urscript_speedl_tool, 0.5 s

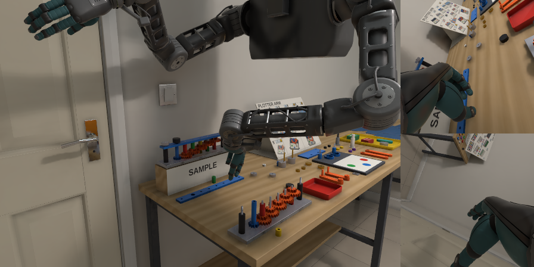R -322 -84 663, -87 44 22, -16 15 -97, 96, tips 15 -12 123, 21 106 124, 4 106 125, -13 107 122. L 104 357 892, -21 97 9, -38 0 -92, 23, tips 15 -28 124, 24 -66 126, 6 -66 125, -10 -40 66. Base. Camera 451, 0 23 97, 100 2 0

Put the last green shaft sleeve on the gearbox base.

speedl(in_tool([0.000, 0.000, 0.000, 0.00, 0.00, 0.00]), a=5) # right
rq_move(0) # right
set_thumb([0.000, 0.000, 0.000]) # right
set_index([0.000, 0.000, 0.000]) # right
set_middle([0.000, 0.000, 0.000]) # right
set_ring([0.000, 0.000, 0.000]) # right
speedl(in_tool([-0.104, -0.113, 0.061, 0.18, -0.19, 0.63]), a=5) # left
rq_move(194) # left
set_thumb([0.000, 0.000, 0.000]) # left
set_index([0.000, 0.000, 0.000]) # left
set_middle([0.000, 0.000, 0.000]) # left
set_ring([0.000, 0.000, 0.000]) # left
set_base([0.000, 0.000, 0.000])
